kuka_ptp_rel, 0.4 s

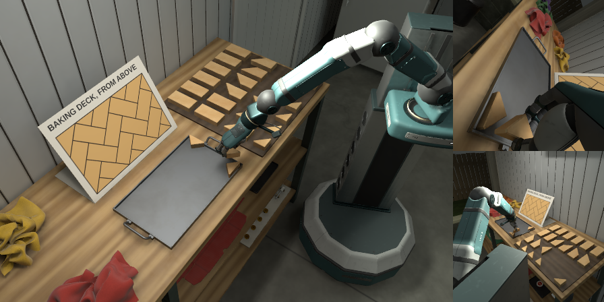R joints 70 46 84 12 -30, 292 -644 72, -25 -20 -95, 69 -72 -4, 23, tips 14 26 124, 20 66 125, 4 60 125. Torso joints 639. Base. Camera 1188 -528 1114, -65 -9 -76, -17 99 3

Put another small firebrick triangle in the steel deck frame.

PTP_REL {A1 0.06, A2 3.24, A3 -1.29, A4 -1.98, A5 1.03}
GRIP(7.8)
